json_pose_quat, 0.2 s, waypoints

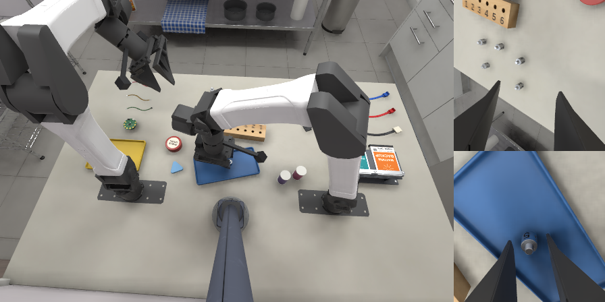R 165 11 23, 1 -1 -100, -99 17 -1, 36. L 332 212 165, 5 -57 -82, 5 82 -57, 60. Camera -98 4 624, 44 3 -90, 6 -100 0
{"right": {"position": [0.165, 0.011, 0.023], "rotation": [0.001, 0.645, -0.764, 0.007], "gripper": 0.036}, "left": {"position": [0.332, 0.212, 0.165], "rotation": [0.031, 0.016, 0.954, -0.298], "gripper": 0.060}}

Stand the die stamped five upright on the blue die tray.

{"right": {"position": [0.164, 0.011, 0.024], "rotation": [0.002, 0.645, -0.764, 0.008], "gripper": 0.039}}
